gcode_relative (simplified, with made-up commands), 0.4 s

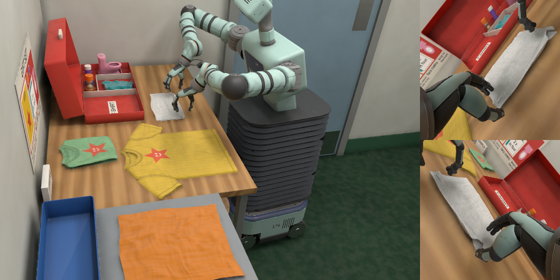R 463 -180 829, -1 0 -100, 99 16 -1, 43, tips 12 12 104, 18 67 105, 3 67 105. L 481 15 823, -1 0 -100, -96 29 0, 42, tips 12 -12 104, 18 -66 105, 3 -67 105. Base. Camera 985 1469 1671, -34 -77 -55, -93 36 7

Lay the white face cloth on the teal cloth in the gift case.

T1 G91 G1 X6.8 Y11.3 Z3.1 A0.0 B0.1 C15.6 S46.2
T1 M100 (thumb) -0.1 -1.5 0.0
T1 M100 (middle) 0.0 0.9 0.0
T2 G91 G1 X0.6 Y2.6 Z14.8 A0.0 B0.0 C0.0 S43.6
T2 M100 (thumb) -0.1 0.9 0.0
T2 M100 (index) 0.1 -1.2 0.0
